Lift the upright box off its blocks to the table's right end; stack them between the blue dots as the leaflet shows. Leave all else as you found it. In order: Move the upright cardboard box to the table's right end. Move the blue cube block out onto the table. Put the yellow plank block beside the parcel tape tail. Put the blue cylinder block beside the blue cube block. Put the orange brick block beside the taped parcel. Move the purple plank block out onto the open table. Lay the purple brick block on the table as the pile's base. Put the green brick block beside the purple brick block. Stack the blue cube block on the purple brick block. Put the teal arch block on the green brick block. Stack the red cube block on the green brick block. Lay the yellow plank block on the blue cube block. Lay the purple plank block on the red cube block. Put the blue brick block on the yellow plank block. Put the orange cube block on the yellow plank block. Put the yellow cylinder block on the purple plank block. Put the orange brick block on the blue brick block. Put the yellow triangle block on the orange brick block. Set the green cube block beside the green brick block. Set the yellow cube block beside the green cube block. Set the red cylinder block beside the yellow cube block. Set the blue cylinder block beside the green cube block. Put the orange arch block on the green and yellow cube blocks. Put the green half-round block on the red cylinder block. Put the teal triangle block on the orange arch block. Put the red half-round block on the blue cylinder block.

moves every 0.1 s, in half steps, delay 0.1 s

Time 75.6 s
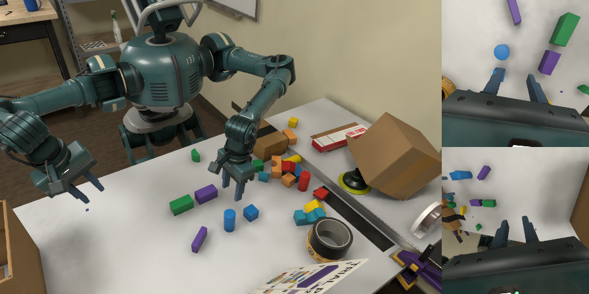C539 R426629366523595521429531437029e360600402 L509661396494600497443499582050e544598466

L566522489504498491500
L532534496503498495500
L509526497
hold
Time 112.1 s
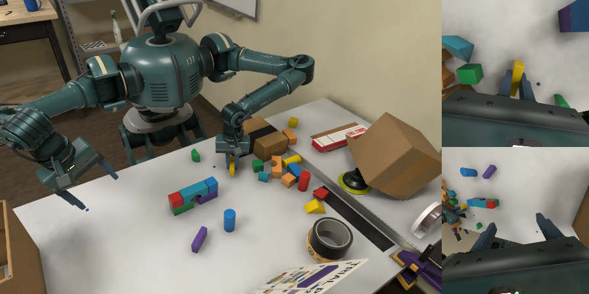C539 R431627370529594519439534428084e361605401 L508677443501600500400501504016e566605490

R594462560478444461500 L489380456484468530500e514462536
R598460563477444460500 L485374441480458540500e516468540
R598460563477442460500 L485370434476454545500e514476539
R597462564478442461500 L486372432475452546500e510484531
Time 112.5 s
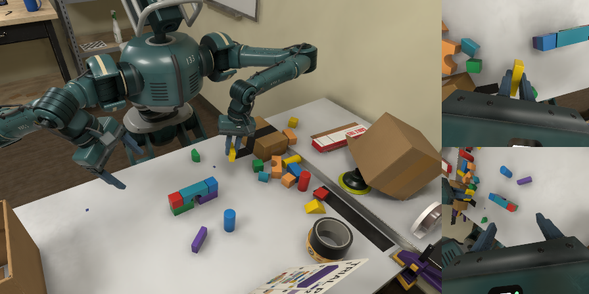C539 R451619382546586520482531407084e365606399 L505652433479597486405476481016e569598497

R595462563480442459500 L488372433476454545500e507486525
R594460565480444459500 L488378436478456543500e503484517
R594462565478444458500 L491402450482464534500
R594462568477444460500 L495430465486474524500
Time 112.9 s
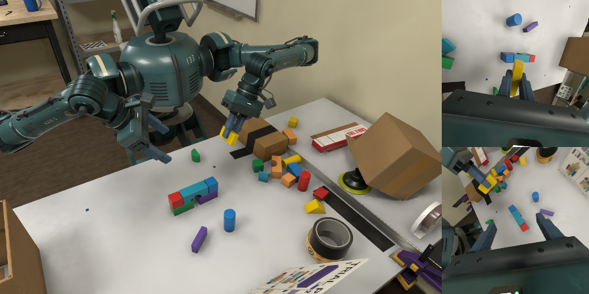C539 R471611396559575530529515405084e376607394 L503626420459583461427445459016e570595501

R593472567479448464500e572510480 L498464482
R589486561483456469500e572508484 L500488493497496505500
R571506549490472479500
R548518533497488491500
